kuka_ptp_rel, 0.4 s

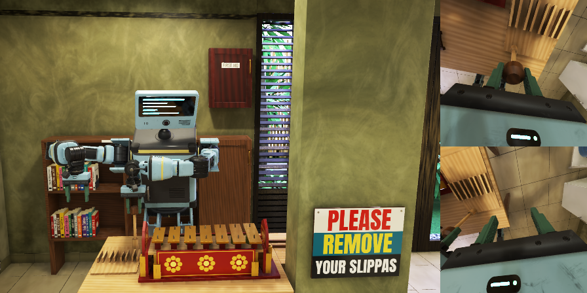R joints 138 64 -101 104 -79 95 -140, 480 -368 1013, 0 0 -100, 0 -100 0, 70. L joints 117 -7 -88 81 90 -92 88, 431 -125 936, 0 0 -100, 0 -100 0, 41. Torso joints 401. Base. Camera 2189 156 1538, -98 7 -17, 7 100 1

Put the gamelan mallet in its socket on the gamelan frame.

R: PTP_REL {A1 -0.19, A2 0.04, A3 -0.11, A4 0.09, A5 -0.09, A6 -0.18, A7 0.03}
L: PTP_REL {A1 2.95, A2 0.04, A3 1.92, A4 -0.34, A5 2.73, A6 -2.01, A7 0.31}
L: GRIP(29.7)
SET_torso({t1 1.3})
